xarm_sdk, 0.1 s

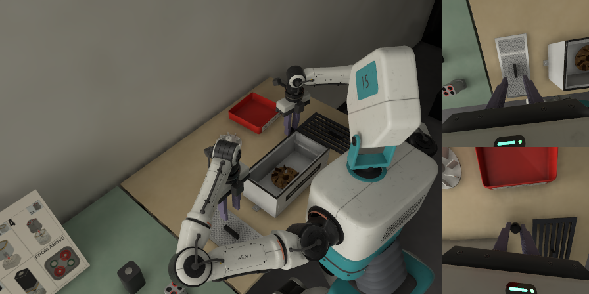R 498 -180 45, 0 -1 -100, -7 -100 1, 27. L 306 285 137, 0 0 -100, 13 -99 0, 42. Base. Camera -262 704 1147, 57 -40 -72, -62 -78 -5
right.set_servo_cartesian([497.8, -179.8, 44.8, 179.6, 0.1, -4.0])
right.set_gripper_position(177)
left.set_servo_cartesian([305.5, 285.2, 137.4, -180.0, 0.0, 7.2])
left.set_gripper_position(282)
base.move(0.0, 0.0, 0.0)

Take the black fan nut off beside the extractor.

right.set_servo_cartesian([497.8, -179.8, 20.8, 179.6, 0.1, -7.0])
right.set_gripper_position(2)
left.set_servo_cartesian([314.4, 278.1, 137.4, -179.7, -0.5, 6.2])
base.move(-0.1, 0.0, 0.0)
